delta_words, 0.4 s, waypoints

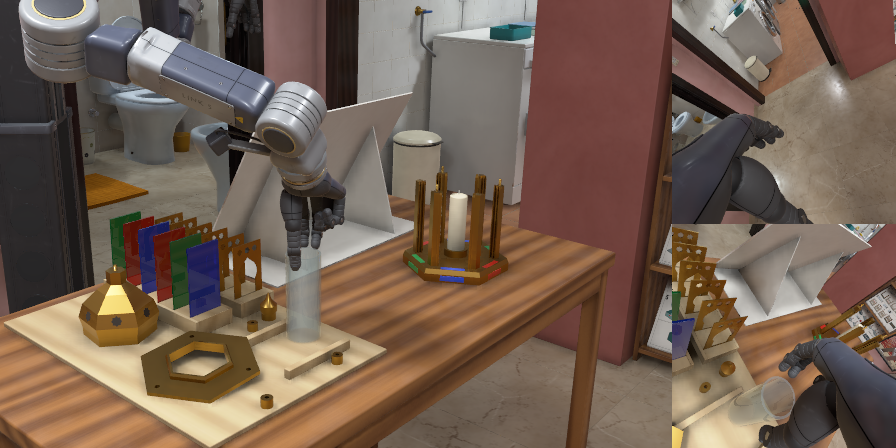R -42 413 1080, 0 100 0, 20 0 98, 67, tips 15 6 124, 23 87 126, 6 87 125, -10 40 66, -21 39 60. L -223 221 2055, 0 100 0, -45 0 -89, 96, tips 15 12 123, 21 -106 124, 4 -106 125, -13 -107 122, -28 -104 102. Base. Camera 553, 0 33 94, 100 -1 0

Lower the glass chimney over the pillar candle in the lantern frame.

R right 1 down 16 tipaway 0 close 1t500500500i500500500m500500500r500500500l500500500 L right 0 B500500500
